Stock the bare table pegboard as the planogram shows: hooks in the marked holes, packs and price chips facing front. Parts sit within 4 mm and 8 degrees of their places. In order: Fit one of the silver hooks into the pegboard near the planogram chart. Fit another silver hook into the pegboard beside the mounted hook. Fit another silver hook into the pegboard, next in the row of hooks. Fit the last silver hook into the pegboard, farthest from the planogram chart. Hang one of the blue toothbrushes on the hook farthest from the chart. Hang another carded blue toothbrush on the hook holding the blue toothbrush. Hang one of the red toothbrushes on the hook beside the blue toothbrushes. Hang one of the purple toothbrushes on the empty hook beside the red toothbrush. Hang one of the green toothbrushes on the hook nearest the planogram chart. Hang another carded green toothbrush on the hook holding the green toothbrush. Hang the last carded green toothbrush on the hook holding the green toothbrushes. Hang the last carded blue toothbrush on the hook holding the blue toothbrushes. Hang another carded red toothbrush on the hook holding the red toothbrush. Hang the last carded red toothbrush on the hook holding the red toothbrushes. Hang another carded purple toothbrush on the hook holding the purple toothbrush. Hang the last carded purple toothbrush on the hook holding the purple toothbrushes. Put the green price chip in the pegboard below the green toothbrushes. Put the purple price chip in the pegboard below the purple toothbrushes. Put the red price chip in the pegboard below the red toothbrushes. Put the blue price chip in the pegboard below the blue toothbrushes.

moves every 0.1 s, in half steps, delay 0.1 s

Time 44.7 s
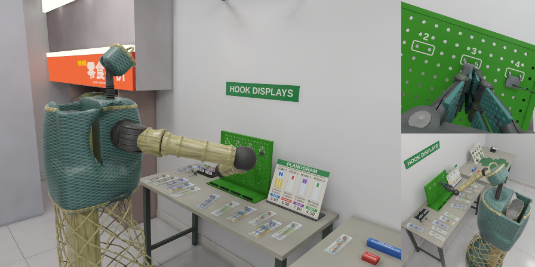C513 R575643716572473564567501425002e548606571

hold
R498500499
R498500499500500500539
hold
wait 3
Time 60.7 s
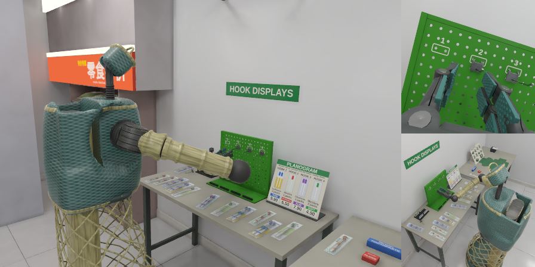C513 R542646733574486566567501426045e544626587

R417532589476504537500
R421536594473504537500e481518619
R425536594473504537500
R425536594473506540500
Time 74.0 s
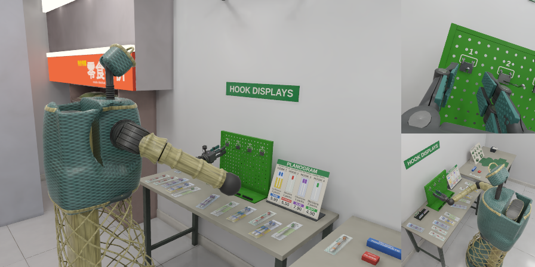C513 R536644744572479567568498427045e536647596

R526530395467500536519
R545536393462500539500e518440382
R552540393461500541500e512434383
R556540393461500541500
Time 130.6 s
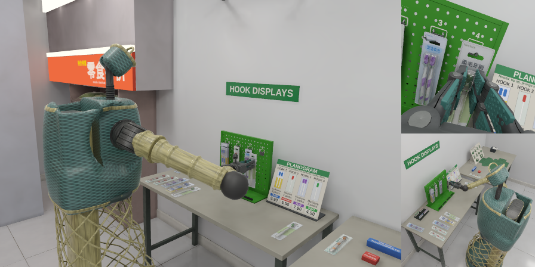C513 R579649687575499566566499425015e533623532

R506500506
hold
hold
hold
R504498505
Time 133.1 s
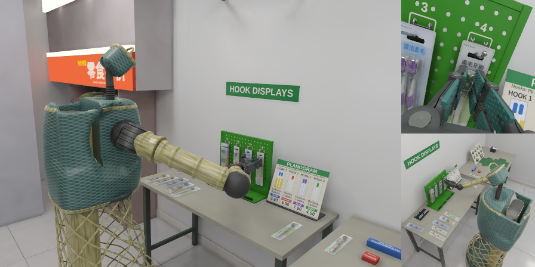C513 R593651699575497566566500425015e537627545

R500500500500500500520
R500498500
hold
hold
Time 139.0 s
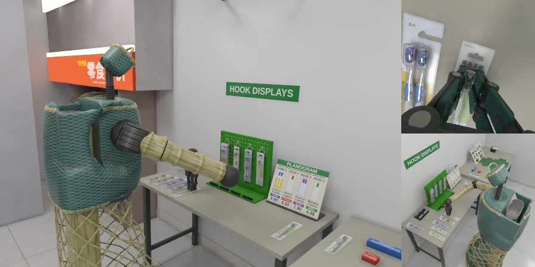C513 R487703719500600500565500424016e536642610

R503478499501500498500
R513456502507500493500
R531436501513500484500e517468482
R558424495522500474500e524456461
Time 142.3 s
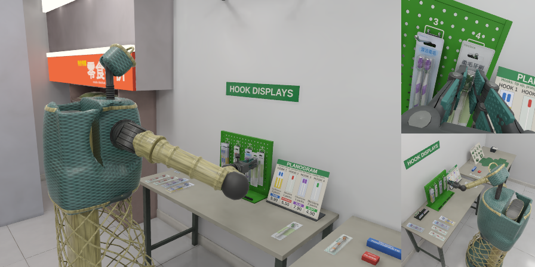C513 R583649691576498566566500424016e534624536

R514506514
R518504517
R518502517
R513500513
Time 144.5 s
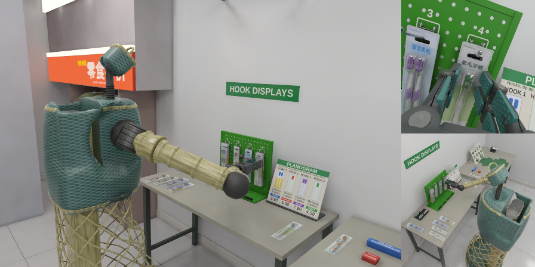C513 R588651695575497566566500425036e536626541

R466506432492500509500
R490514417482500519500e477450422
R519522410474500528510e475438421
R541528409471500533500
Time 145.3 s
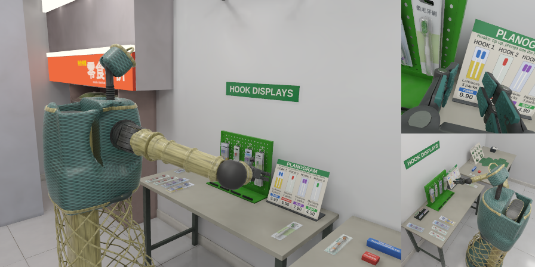C513 R596661658567546559566500425046e526602513

R549530427472500532500
R550532425470500531500e497474493
R549534422469500532500
R549538419470500535500
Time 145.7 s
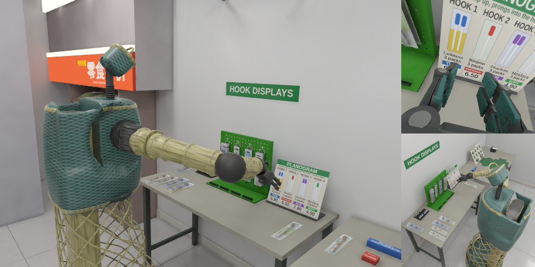C513 R607668641553571546566499425046e525595511

R549540415468500537500
R549544412465500539500
R548548409465500539500e525504538
R544554409465500539500
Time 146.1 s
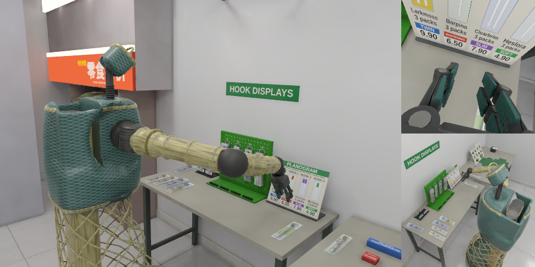C513 R619678622530592527567500426046e529593516

R531562413466500537500
R519564421467500536500
R508556438472500527500
R499540461481500518500
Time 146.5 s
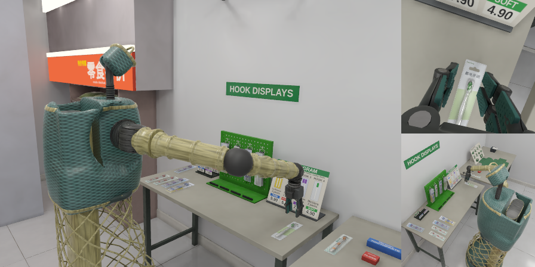C513 R624690606506600507568501426046e534595524

R496520481489500509500
R497508493493500503500
R497502501
hold
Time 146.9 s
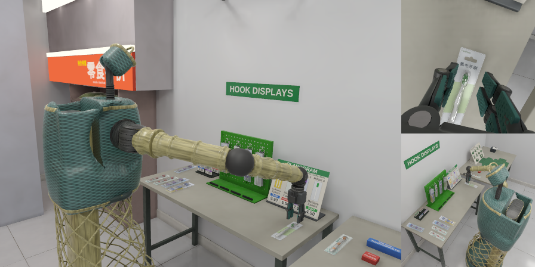C513 R624694602500600501568500426046e536597529

hold
hold
R494504498
R491512496
R487522491
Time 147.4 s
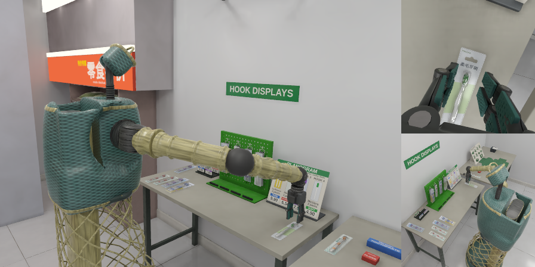C513 R623695602500600500568500426046e536597529

R484528492500500500484
R489528495
R494524498
R497516501
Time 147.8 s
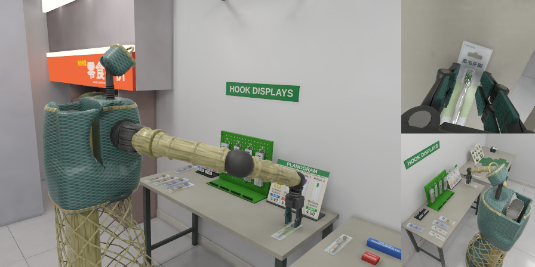C513 R621701601500600500568500426030e535599528

R499510502
hold
hold
R499498502500500500484
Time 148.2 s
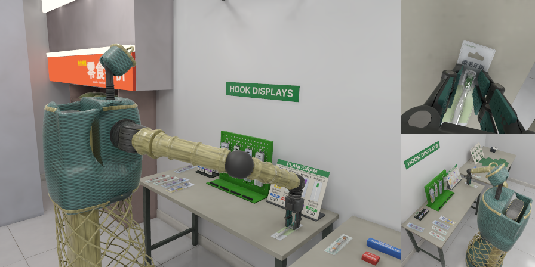C513 R620703601500600500568500426030e536599529

hold
hold
R498500499
R498500499500500500497
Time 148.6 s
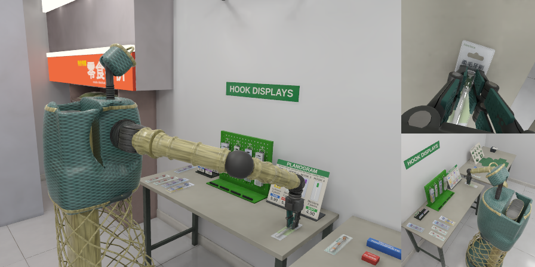C513 R620703601500600500568500426015e536599529

hold
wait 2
R499490502
R499478504
R500454514504502493500
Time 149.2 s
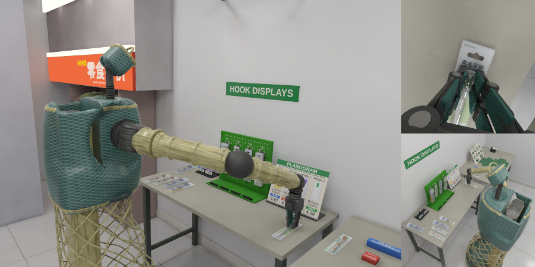C513 R620702601500600500568500426016e536599528

R498434532513502484500e483486465
R490420558524500475500
R479418579530500465500
R465422592535500461500
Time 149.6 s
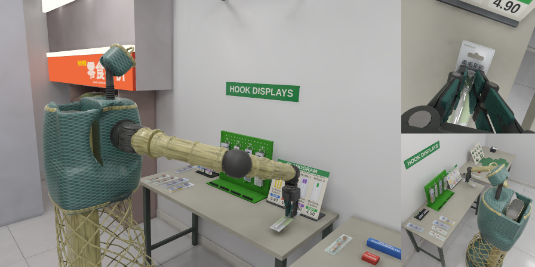C513 R619688610515598512567499426016e532596522

R454430599537498459500
R445438601538500458500
R440444602537500459500
R441452593534498463500e484514480
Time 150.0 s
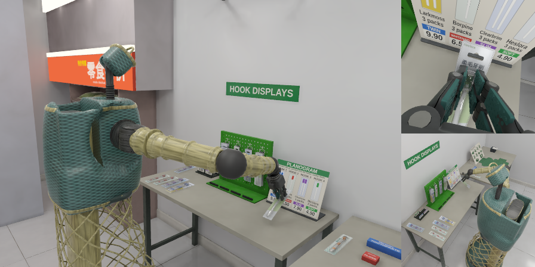C513 R609673631543583536566498425016e526593511

R444458585532498466500e491520489
R446462577530498469500e497520498
R448464578529498471500e503528507
R448468578527500470500e509534516
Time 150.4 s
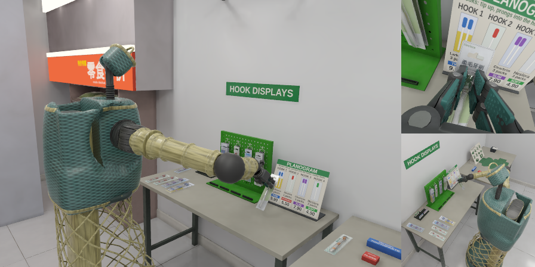C513 R596663651562557554566499425016e524598510

R448468578528500468500
R446464582529500467500
R444464585530500465500
R444462595533500462500
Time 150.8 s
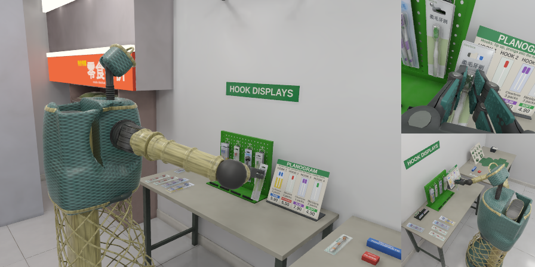C513 R586656666572532562566499425016e527604514

R452466598533500464500e526578573
R472474585526500472500
R492484562518500481500
R506494538509500489500
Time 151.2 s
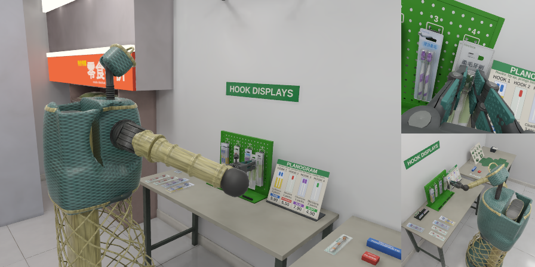C513 R579649684575502566566500425016e532618528

R509500518
hold
hold
R501498503
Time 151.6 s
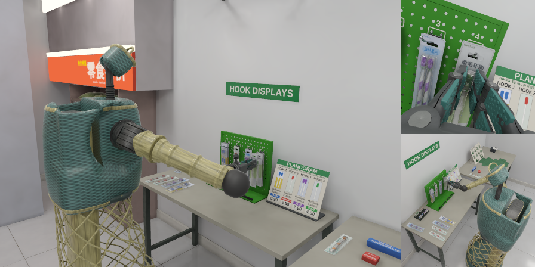C513 R580649688575498566566500425016e534621534

R506498506
R509500511
R511500512
R509498511
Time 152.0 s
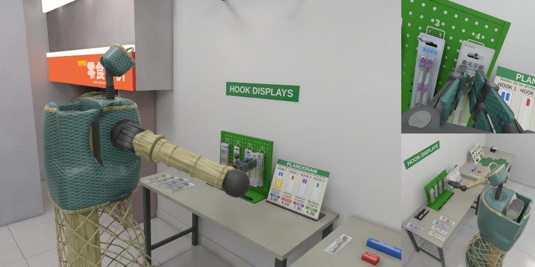C513 R582649690575498566566500425016e535621535

R508500510
R508502510
R509506508
R507506507
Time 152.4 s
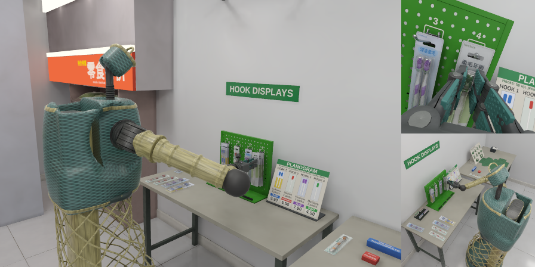C513 R584649692575498566566500425016e535622537

R504504505
hold
hold
R501500503
R504502505
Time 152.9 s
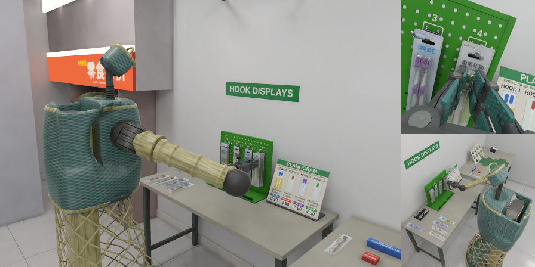C513 R585650693575498566566500425016e536622538

R506502506
R506502506501498498500
hold
R499500502502500501520
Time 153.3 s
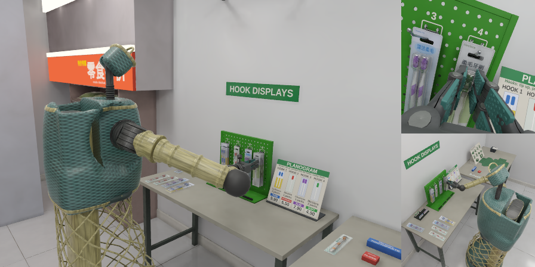C513 R586651694575497566566500425016e536623539

hold
R499500502500500500500
hold
hold
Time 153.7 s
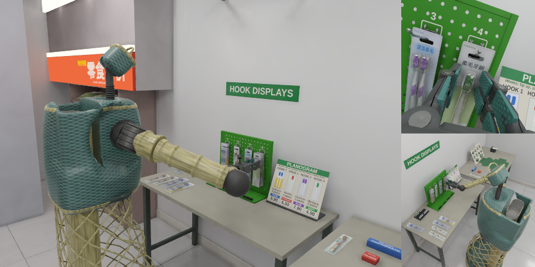C513 R586651694575497566566500425036e536623539

hold
R486498488
R470498473
R445498449
R426498431
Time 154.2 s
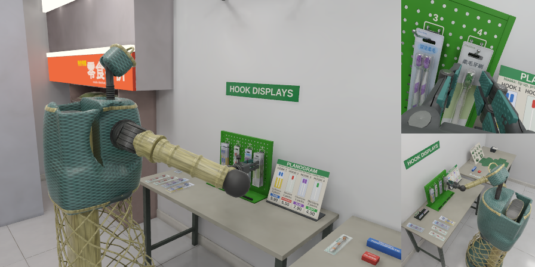C513 R583651691575497566566500425036e535622536

R417498426e467488430
R419498430e465492434
R440498446e473490451
R463498466
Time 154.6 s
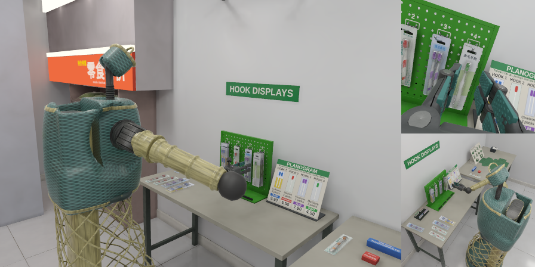C513 R566651675575497566566500425036e528619522

R481500485
hold
hold
hold
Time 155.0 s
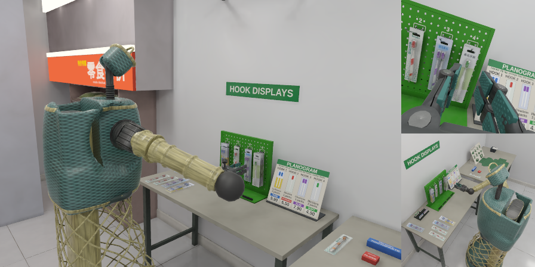C513 R561651671575497566566500425036e526618518

B500500504
B500500516
B500500532
R498500506 B500500547
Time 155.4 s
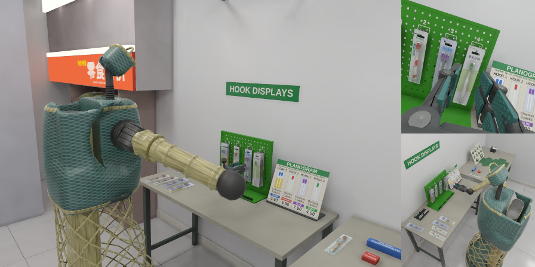C513 R559651676573497569569500427036e528618521

R498500506 B500500558
R498500506 B500500565
B500500568
B500500566
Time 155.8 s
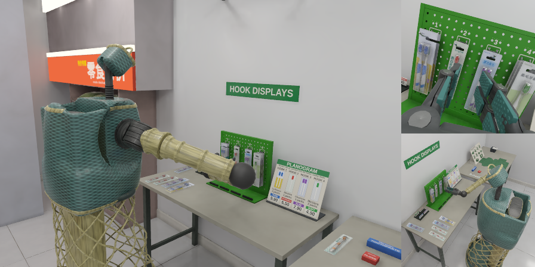C513 R544651715557497582582500443036e546618558

B500500558
B500500547
R500498497 B500500533
B500500517
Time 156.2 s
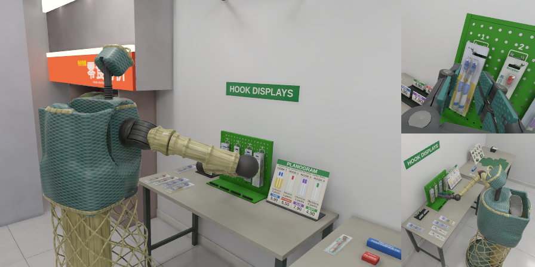C513 R529651737546497589589500454036e553618580

R501498494
hold
hold
hold
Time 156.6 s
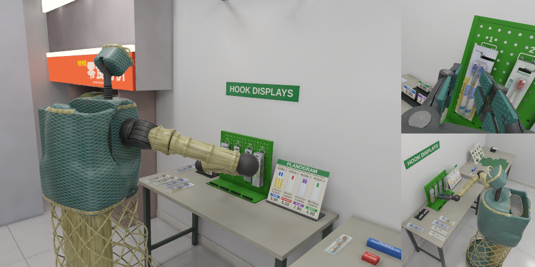C513 R528651739544497590590500456036e554618585

R494506502495500503500
R487514502488500511500
R472526505478500517500
R458538509469502526529
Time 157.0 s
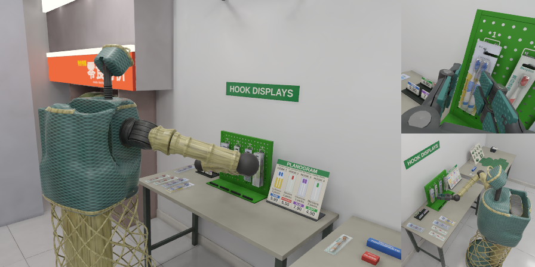C513 R526653739544505590590502456036e554617585

R450544512462504530500
R443544512461504531500
R442544510459504532500
R439546510459504532500e504502567
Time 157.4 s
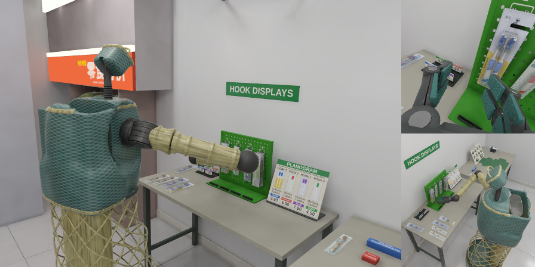C513 R513664742540543581587510451065e556616597

R441546509458506531500e503504573
R440546507456508532500e500504579
R440544507456508532500
R440544507458508531500
